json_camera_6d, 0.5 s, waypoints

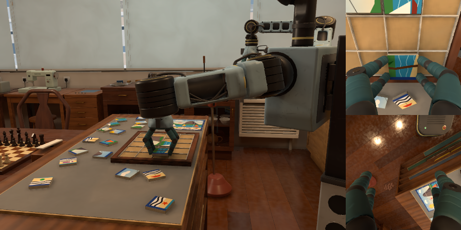R 382 -205 1451, 2 98 22, -64 18 -75, 112, tips 19 -66 131, 19 66 131, -19 66 131, -19 -66 131. L -40 121 1034, 2 98 22, 98 2 -17, 50, tips 19 32 131, 19 -34 131, -19 -34 131, -19 33 131. Base. Camera 397, -2 -97 -22
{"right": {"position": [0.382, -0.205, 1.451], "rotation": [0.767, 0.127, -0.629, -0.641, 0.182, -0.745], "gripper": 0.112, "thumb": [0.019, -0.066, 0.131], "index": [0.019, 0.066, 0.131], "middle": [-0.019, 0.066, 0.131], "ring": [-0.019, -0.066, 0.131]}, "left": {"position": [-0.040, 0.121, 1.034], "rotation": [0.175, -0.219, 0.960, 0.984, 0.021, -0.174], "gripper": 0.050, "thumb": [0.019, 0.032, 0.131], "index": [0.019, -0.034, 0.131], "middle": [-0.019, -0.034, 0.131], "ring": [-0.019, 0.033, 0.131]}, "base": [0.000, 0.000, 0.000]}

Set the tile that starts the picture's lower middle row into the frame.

{"right": {"position": [0.382, -0.205, 1.451], "rotation": [0.767, 0.129, -0.628, -0.641, 0.182, -0.746], "gripper": 0.112, "thumb": [0.019, -0.066, 0.131], "index": [0.019, 0.066, 0.131], "middle": [-0.019, 0.066, 0.131], "ring": [-0.019, -0.066, 0.131]}, "left": {"position": [-0.039, 0.131, 1.035], "rotation": [0.178, -0.221, 0.959, 0.984, 0.021, -0.178], "gripper": 0.035, "thumb": [0.019, 0.019, 0.128], "index": [0.019, -0.014, 0.127], "middle": [-0.019, -0.012, 0.126], "ring": [-0.019, 0.013, 0.127]}, "base": [0.000, 0.000, 0.000]}
